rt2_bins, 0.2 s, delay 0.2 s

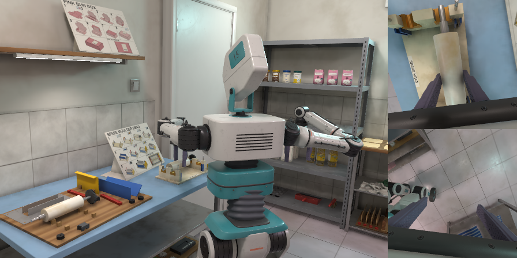R 220 -439 171, 0 0 -100, 0 -100 0, 128. L 617 110 62, 0 0 -100, 82 57 0, 53. Base. Camera -1148 631 635, 93 -32 -19, -32 -95 3

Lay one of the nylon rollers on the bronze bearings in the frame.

0 128 128 128 128 128 128 0 128 128 128 128 128 128 119 128 128 128
